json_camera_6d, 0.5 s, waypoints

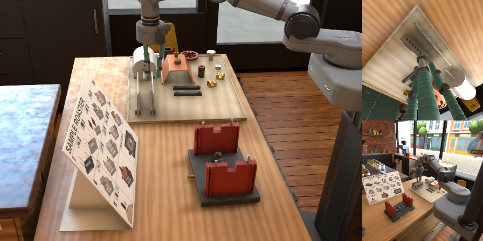R -109 -170 1617, -1 84 54, -100 4 -8, 35. Base. Camera 877, 2 -84 -54
{"arm": {"position": [-0.109, -0.170, 1.617], "rotation": [0.090, 0.537, -0.839, -0.996, 0.036, -0.084], "gripper": 0.035}, "base": [0.000, 0.000, 0.000]}

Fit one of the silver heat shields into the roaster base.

{"arm": {"position": [-0.113, -0.127, 1.643], "rotation": [0.093, 0.537, -0.839, -0.996, 0.037, -0.086], "gripper": 0.035}, "base": [0.000, 0.000, 0.000]}
